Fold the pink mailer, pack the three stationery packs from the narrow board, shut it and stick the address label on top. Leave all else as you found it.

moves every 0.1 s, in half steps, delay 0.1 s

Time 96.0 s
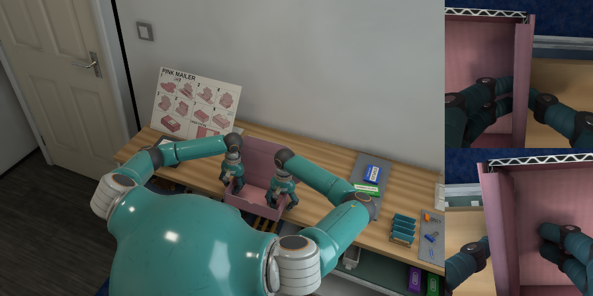C540 R552761474503600499410503543040t500471645i512527647m488528647e591695413 L507759494500600500410500543004t500511643i512490645m488490645e433708481

Lt500501500i500499500m500499500
Ri500511502 Lt500502500i500497500m500497500
L501502502t500502500i500496500m500496500
Lt500503500i500496500m500496500
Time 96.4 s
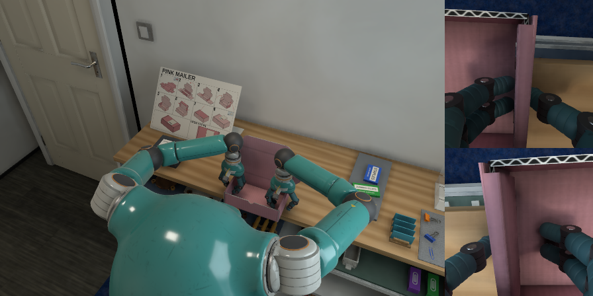C540 R552761474504600499410504542041t500471645i512528647m488528647e591695413 L507759494500600500410500543009t500514644i512488645m488488645e433708481

Rm500505501
Li500498500m500497500
Lt500503501i500497501m500496501
Lt500503501i500496501
L498488501t500504501m500497501
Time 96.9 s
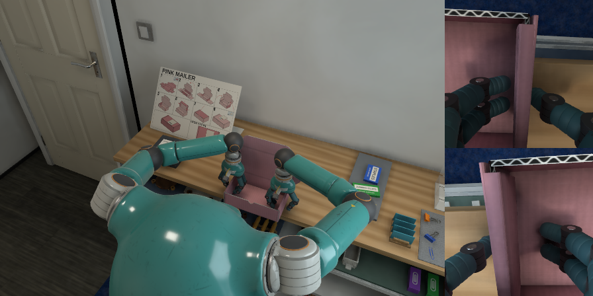C540 R552761474504600499410504542041t500471645i512528647m488529647e591695413 L507759494500600500410500543016t500517644i512484645m488484646e433708481

L496460502
L495438503498500496500
Ri500511501m500504501 L493432503495500489500m500499500e478468515
L492440506489500481500i500499500e460464514
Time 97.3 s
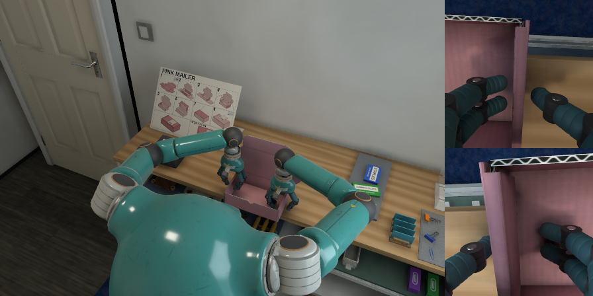C540 R552761474504600499410504542041t500471645i512528647m488529647e591695413 L506751494501600500410501543022t500520645i512481646m488481647e432705483

L490454507485498474500e449476509
Ri500510502 L483470510484500470500e437496498
Rm500503502 L473482517483500468500
L463490524484500466500
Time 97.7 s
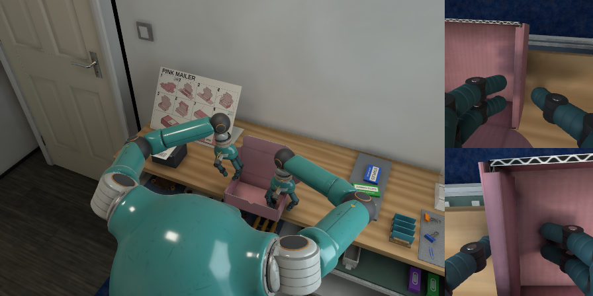C540 R552761474504600499410504542041t500471645i512529646m488529646e591695413 L504740495519598491411521542023t500521645i512480646m488480647e422700484

L455494528484500466500
L452498529483500468500
Ri500509503 L455502532483500468500
L462506536485500467500t500499500i500501500m500502500
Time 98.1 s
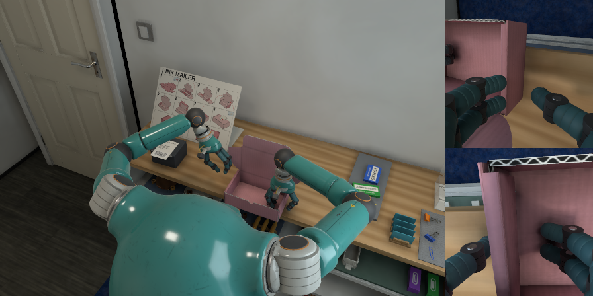C540 R552761474504600499410504542041t500471645i512529646m488528646e591695413 L497738500540590481419544538023t500521645i512480646m488480647e405704480

L469512541485500467500t500495499i500504499m500504499
Rm500503502 L482514546487500473500t500499500i500501500m500501500
L496512548492500482500t500501501
L515504555496500491500m500498501
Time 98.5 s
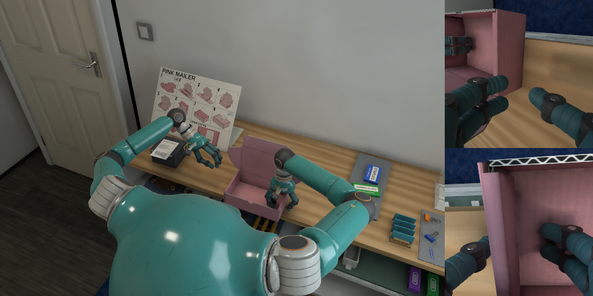C540 R552761474504600499410504543041t500471645i512529646m488528647e591695413 L489739507560575472432566532019t500518645i512482646m488482646e399709475

L531498571
L542498566m500499500
L546500547
Ri500509502 L544502523
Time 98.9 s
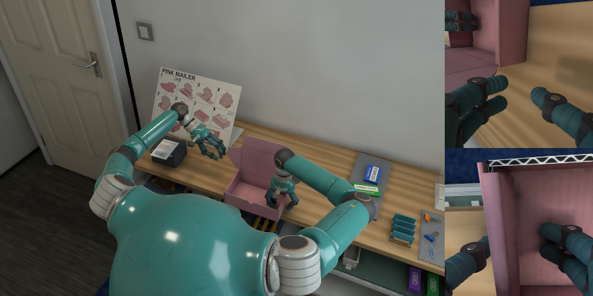C540 R552761474504600499410504542041t500471645i512528647m488528647e591695413 L494739521564570469437571530022t500520646i512482646m488481647e412707480

L540502505
L529502482
L513502452
L499502432
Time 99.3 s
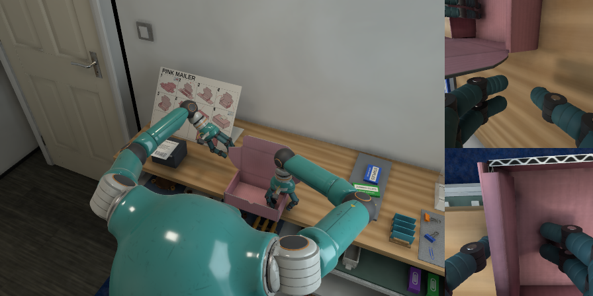C540 R552761474504600499410504542041t500471645i512528647m488528647e591695413 L502739522564571469436571530022t500520646i512482646m488481647e419706482

L495502423
L506502424i500498501
Ri500508502 L522504434e479514488
L540504448i500496502
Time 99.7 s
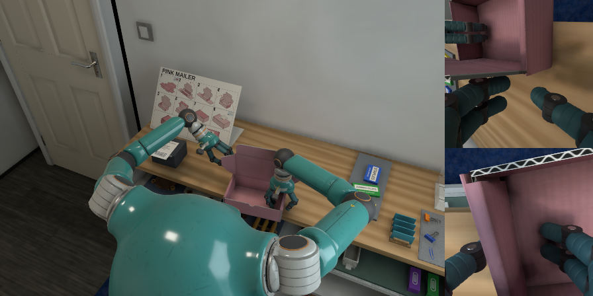C540 R551761474503600499409503542041t500471645i512529647m488529647e591695413 L502739507564571470436571530021t500520646i512484645m488481647e409712477

L548502462i500495502
L552502480i500494502
Ri500507502m500501501 L552502502i500494502
L545502521i500493502
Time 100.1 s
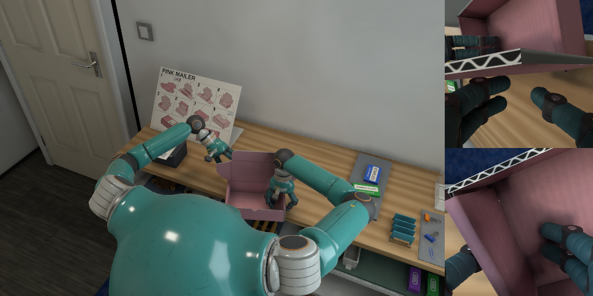C540 R551761473503600499409503542042t500471645i512529647m488530647e591695413 L511739499564571470436571530021t500520646i512484646m488481647e412713477

L533502533
Ri500506502m500500501 L522502532i500498501
L510502517i500502499
Rm500499501 L495502498i500503499
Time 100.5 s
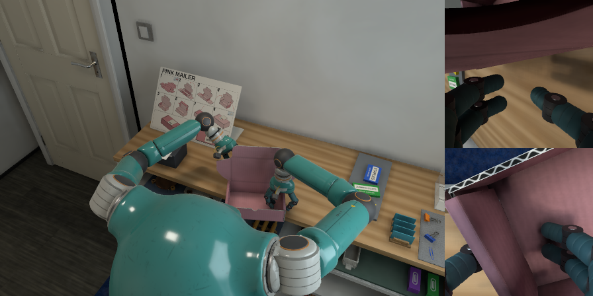C540 R551761473503600499409503542042t500471645i512529647m488530647e591695413 L518739503564570469436571530024t500520646i512477648m488481647e420712479

L479502479i500503499
Ri500505502 L462502467
Rm500498501 L447502458
L444502460
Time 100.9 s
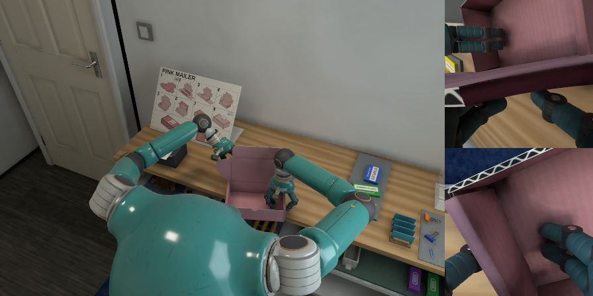C540 R551761473503600499409503542042t500471645i512529647m488530647e591695413 L516739501564571470436571530023t500520646i512480647m488481647e415713478

L451504466
L467502478i500501500
L487502491
Ri500505501
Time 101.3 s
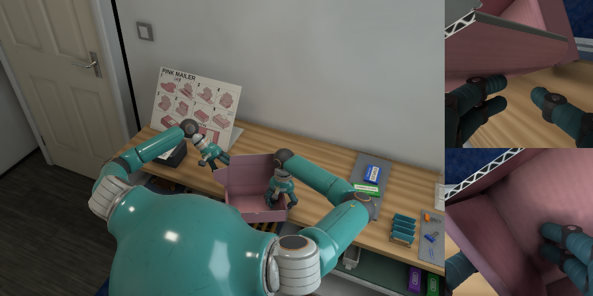C540 R551761473503600499409503542041t500471645i512529647m488528647e591695413 L504739493564571471436571530022t500520646i512481647m488481647e403715474

Ri500504501
Ri500503501
hold
Ri500502501
L499502503506498499500t500501500i500499500m500499500
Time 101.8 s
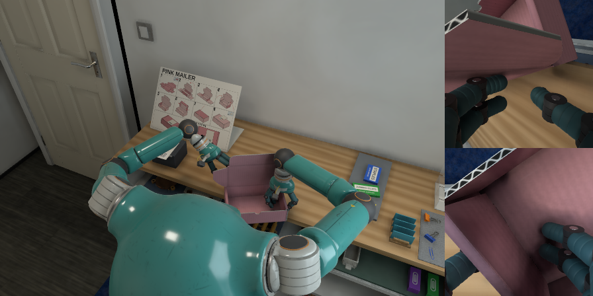C540 R551761474503600499409503542041t500471645i512530647m488527647e591695413 L503739493564570470436571530022t500520646i512481647m488481647e403715473

Ri500501501m500501500 L493502503520492495500
L487502506530486493500t500502500i500498500m500498500
L480502509532482494500
Ri500500502 L474500515531482495500t500502500i500497500m500498500
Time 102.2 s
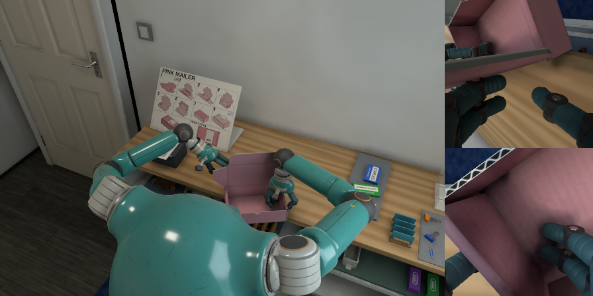C540 R551761474503600499409503542041t500471645i512530646m488527646e591695413 L501739494568572486436568536025t500522646i512479647m488480647e397716471

L465500521524484495500
Ri500499502 L454500519513486500500t500502500i500497500m500498500
Rm500502501 L440502513500488504500i500499500
L435502502492488506500m500498500
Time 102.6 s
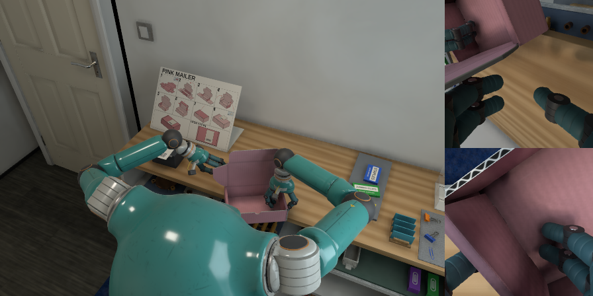C540 R551761474503600499409503542041t500471645i512530646m488527646e591695413 L492739498570571505432563538029t500524646i512477647m488478647e386715465

Ri500499502 L440502486488488508500t500501500
Ri500498502 L449500467487488510500t500502500i500499500m500498500
L450500446484484514500m500499500
Rm500503501 L462500434487482515500i500498500m500499500
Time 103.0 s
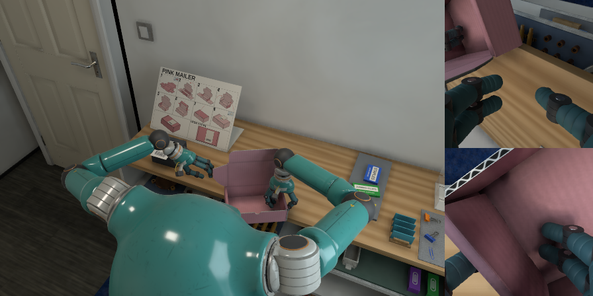C540 R551761474503600499409503542041t500471645i512530647m488527646e591695413 L481739494566575505427562527031t500525646i512476647m488476647e376710460

L484498432492484517500i500499500m500499500
Ri500497501 L510496436498488519500t500501500i500498500m500498500
Rm500503501 L530496442503490521500
L550498450506490526500t500502500i500498500m500498500
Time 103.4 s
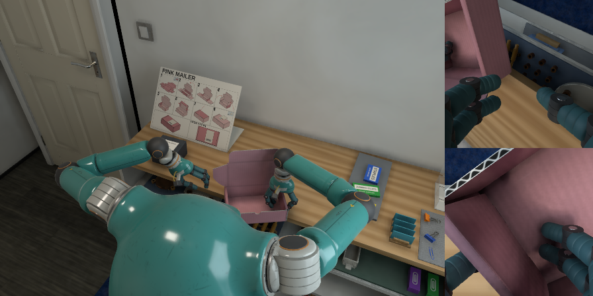C540 R551761474503600499410503542041t500471645i512529647m488527647e591695413 L477738478554584508416552514035t500526646i512474647m488475647e373706459

Rm500504501 L567498464509488529500
L578498477514488531500t500502500i500498500m500498500
Ri500496501 L583498483516490530500
L587502492515494528500e661472557
